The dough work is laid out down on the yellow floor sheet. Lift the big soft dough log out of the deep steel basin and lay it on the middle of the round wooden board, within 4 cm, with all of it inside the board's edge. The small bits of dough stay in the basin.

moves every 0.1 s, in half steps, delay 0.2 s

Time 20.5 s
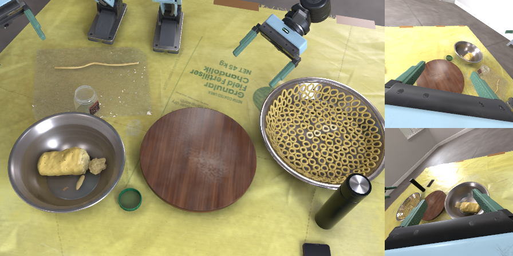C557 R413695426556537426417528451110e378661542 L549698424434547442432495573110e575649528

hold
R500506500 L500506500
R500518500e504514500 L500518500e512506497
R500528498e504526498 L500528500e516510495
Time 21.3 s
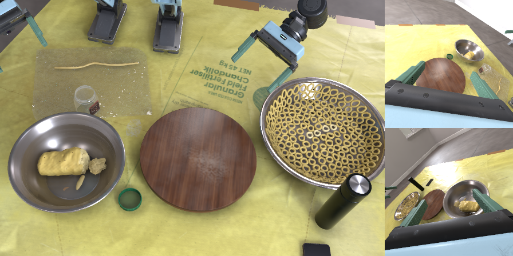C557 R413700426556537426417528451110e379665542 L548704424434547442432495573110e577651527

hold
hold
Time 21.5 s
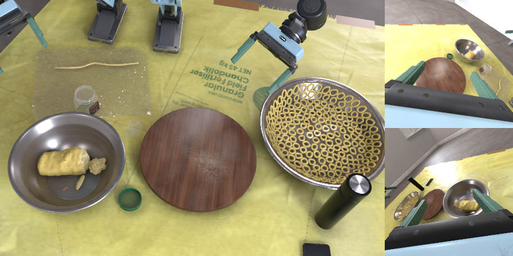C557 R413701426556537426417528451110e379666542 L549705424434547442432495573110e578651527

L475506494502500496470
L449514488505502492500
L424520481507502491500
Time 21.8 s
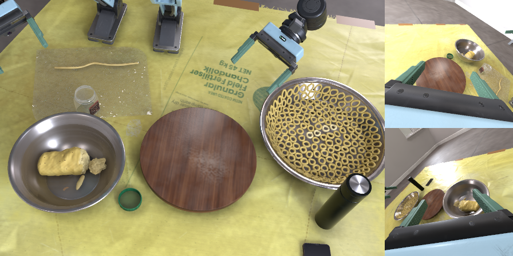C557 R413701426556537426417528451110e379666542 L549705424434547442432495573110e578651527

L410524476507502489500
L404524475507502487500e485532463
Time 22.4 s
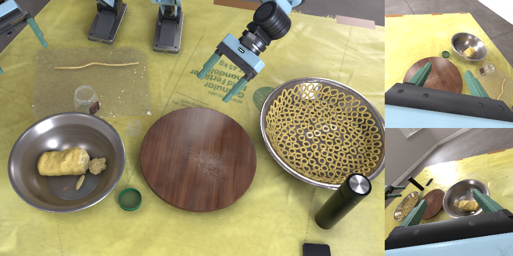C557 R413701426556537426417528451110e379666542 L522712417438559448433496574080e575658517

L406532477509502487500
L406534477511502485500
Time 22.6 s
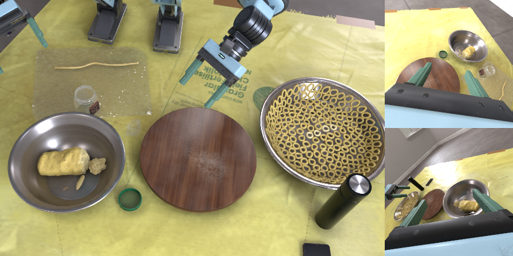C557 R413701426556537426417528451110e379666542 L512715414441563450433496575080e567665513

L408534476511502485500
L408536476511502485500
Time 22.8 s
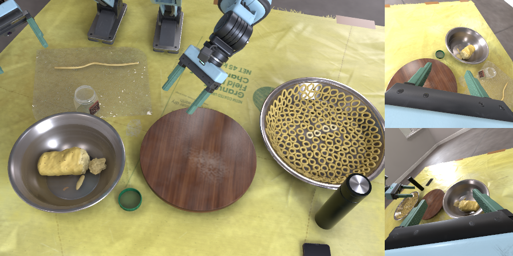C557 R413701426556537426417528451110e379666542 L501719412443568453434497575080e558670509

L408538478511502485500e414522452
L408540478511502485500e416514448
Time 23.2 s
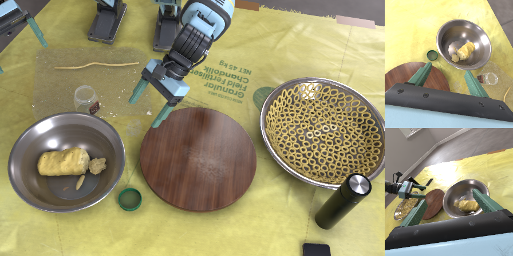C557 R413701426556537426417528451110e379666542 L480727407451577460435498576080e538677499

L412548480513504483500e427496429
L415552482515504481500e450488411
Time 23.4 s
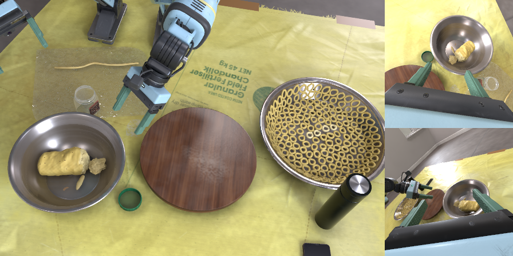C557 R413701426556537426417528451110e379666542 L471732404455582464435499576080e528678493

L425554483515502481500e451480405
L441546484511502483500e448476423
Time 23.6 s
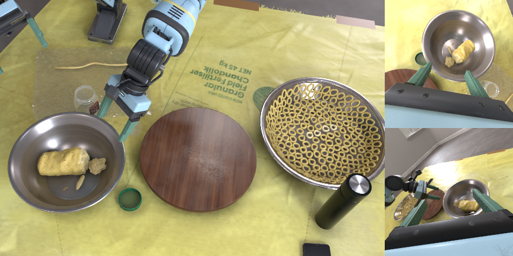C557 R413701426556537426417528451110e379666542 L463735402459585467436499577080e520677485

L459534491509502487500e454478447
L478518496
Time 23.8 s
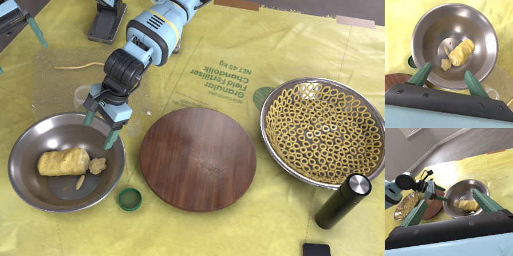C557 R413701426556537426417528451110e379666542 L452743400467591474437500578080e514675474

hold
hold
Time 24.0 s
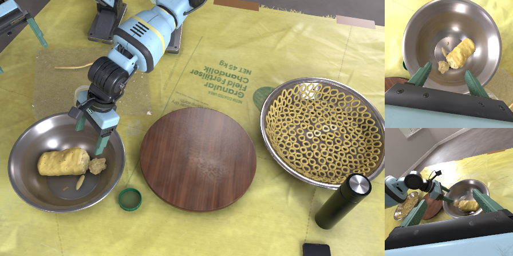C557 R413701426556537426417528451110e379666542 L447747399472593477438500578080e509673468

hold
hold
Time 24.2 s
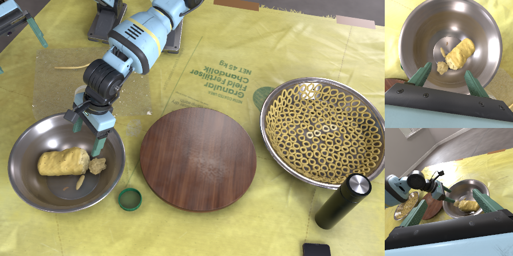C557 R413701426556537426417528451110e379666542 L446748398472593478438500578080e508672467

hold
L507526508
L511550515
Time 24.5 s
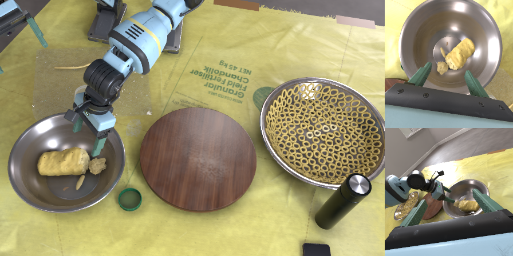C557 R413701426556537426417528451110e379666542 L446748398472593478438500578080e508672467

L511564517
L511564515
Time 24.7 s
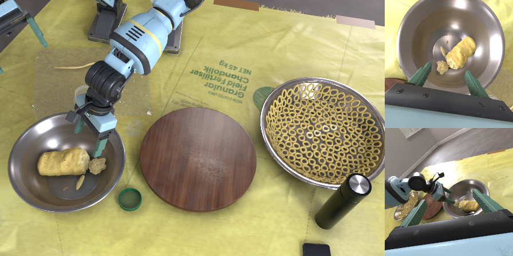C557 R413701426556537426417528451110e379666542 L447751400472593478438500578080e508672467

L511560513500498500500
L513550511
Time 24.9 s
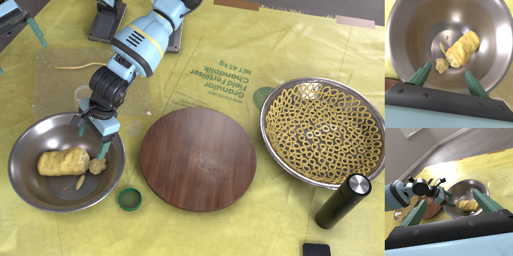C557 R413701426556537426417528451110e379666542 L448759401472593478438500578080e507672467

L519528515
L528512522
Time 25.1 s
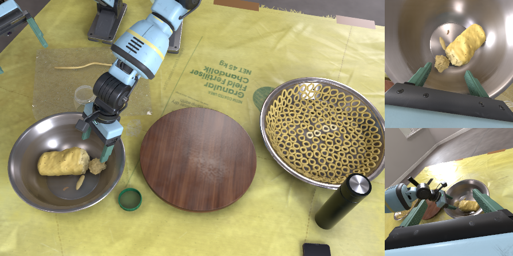C557 R413701426556537426417528451110e379666542 L449765403472593478437500578080e506671465

L532504528
L536502530
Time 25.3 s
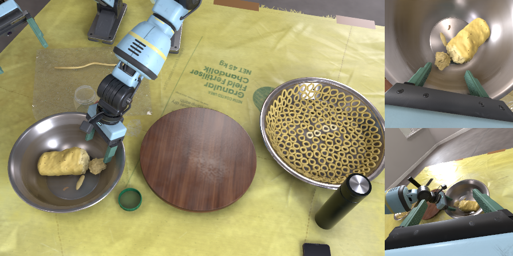C557 R413701426556537426417528451110e379666542 L451767404472593478437500578080e506671465

L542502533
L542504533
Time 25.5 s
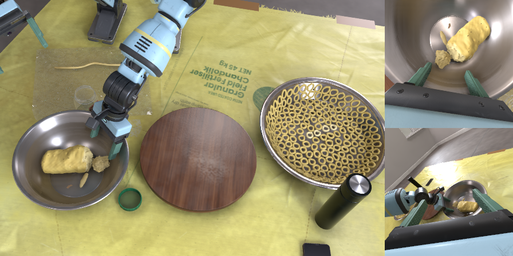C557 R413701426556537426417528451110e379666542 L455767407472593477437500578080e509673469

L543504535
L543504535e529510546
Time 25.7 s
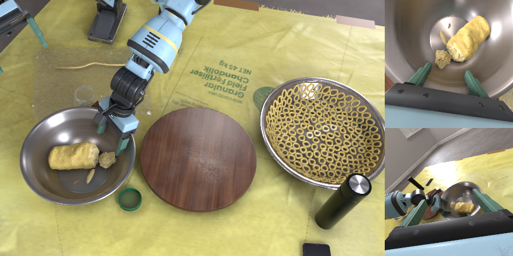C557 R413701426556537426417528451110e379666542 L460767411472593477437500578080e514675474

L540504533e521506547
L536504528e519504539
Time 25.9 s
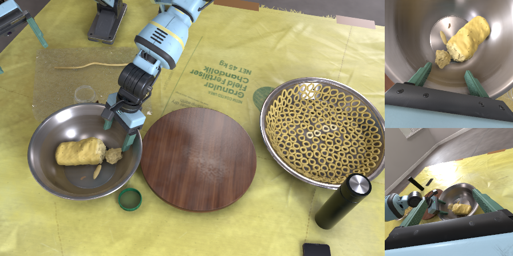C557 R413701426556537426417528451110e379666542 L463767413472593477437500578080e518677479

L523504516
L511504507
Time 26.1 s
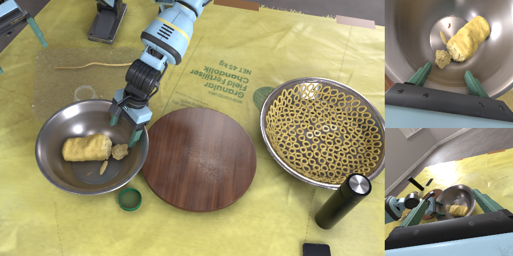C557 R413701426556537426417528451110e379666542 L468767418472593477437500578080e520677485

hold
hold
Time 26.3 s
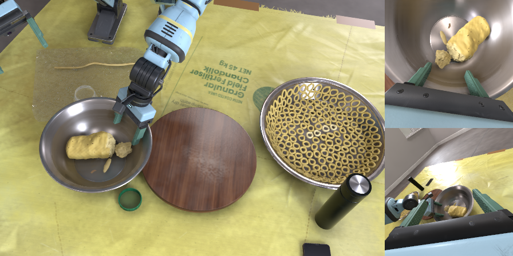C557 R413701426556537426417528451110e379666542 L469767419472593477437500578080e522678487

L490504499498510500507e492498495
L475500494496520502500e489498485
L461496491494526504500e492498474
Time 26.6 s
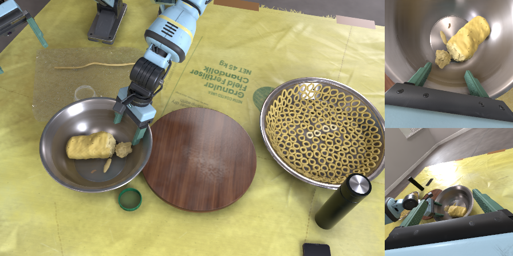C557 R413701426556537426417528451110e379666542 L470767419472593477437500578080e522678487

L453492485492528505500e494498466
L453492485492530505500
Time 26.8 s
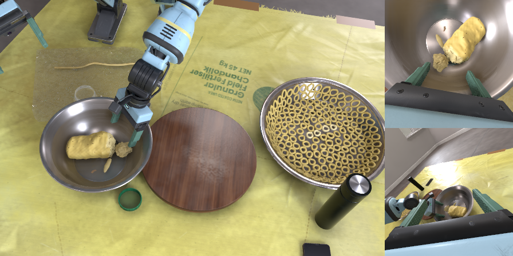C557 R413701426556537426417528451110e379666542 L466767418468592478445501584087e520677486

L453492485492532505500
L453496485492532505500
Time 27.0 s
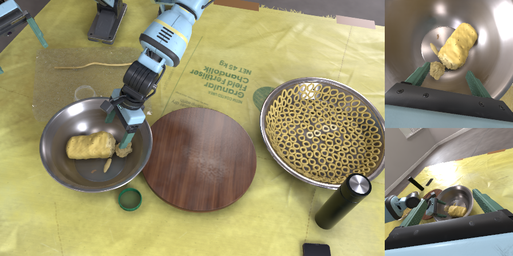C557 R413701426556537426417528451110e379666542 L461766416464591479455503589087e520677482

L455502487494530504500
L461514491496520504500
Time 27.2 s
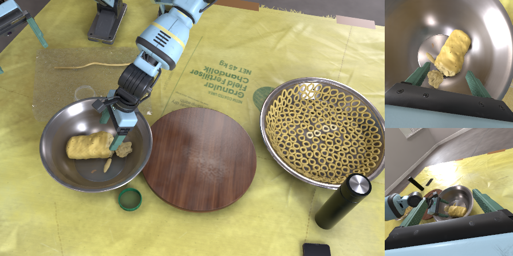C557 R413701426556537426417528451110e379666542 L456766415460590481466505594087e519677478

L469528492498510502500
L480534495
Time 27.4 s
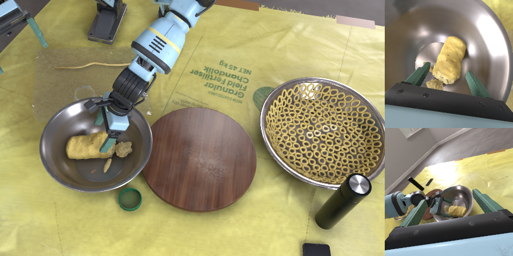C557 R413701426556537426417528451110e379666542 L451766413457589484476506597087e516675473

L488532497
L494530498
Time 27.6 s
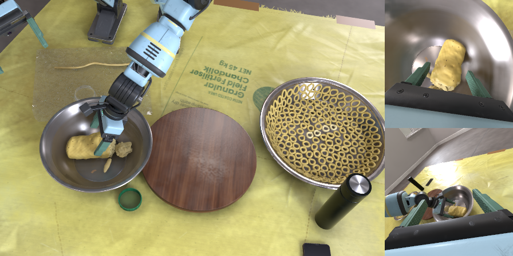C557 R413701426556537426417528451110e379666542 L448770413456589484478507597087e512673468

L500524500
L502514502
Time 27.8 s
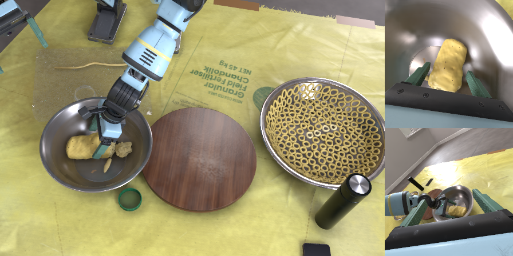C557 R413701426556537426417528451110e379666542 L447773412456588484478507597087e508671463

hold
L500500500
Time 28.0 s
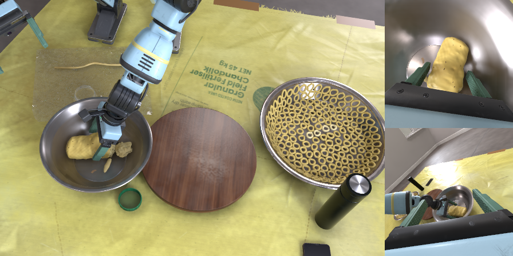C557 R413701426556537426417528451110e379666542 L447775412456588484478507597087e504668459

hold
L500500500500500500497
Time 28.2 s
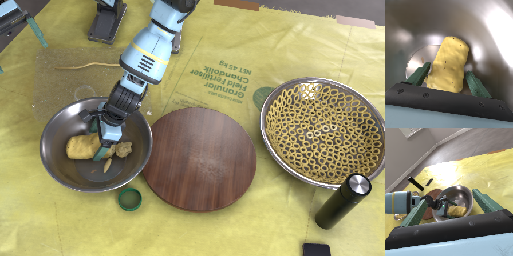C557 R413701426556537426417528451110e379666542 L447776413456588484478507597087e502667458

L500500500500500500496
L500500500500500500497
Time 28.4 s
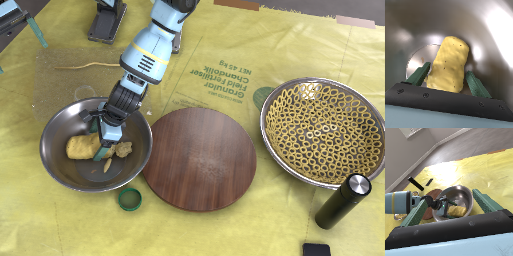C557 R413701426556537426417528451110e379666542 L447776412456589484478507597085e503667458

hold
L500500500500500500497
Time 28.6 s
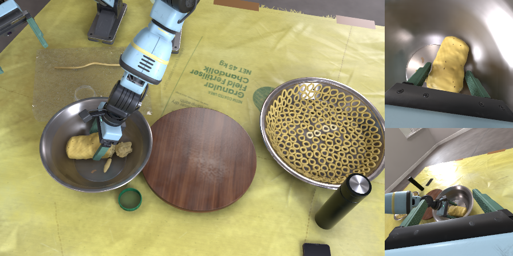C557 R413701426556537426417528451110e379666542 L447776412456588484478507597081e503667458

hold
L500500502500500500497
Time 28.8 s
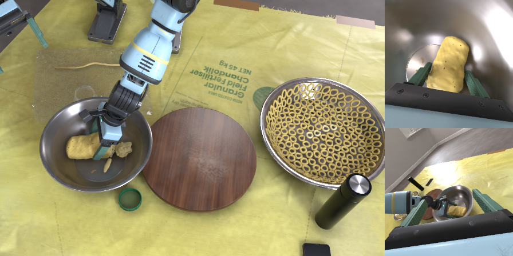C557 R413701426556537426417528451110e379666542 L447776412456589484478507597081e503667458

hold
L500502502500500500497
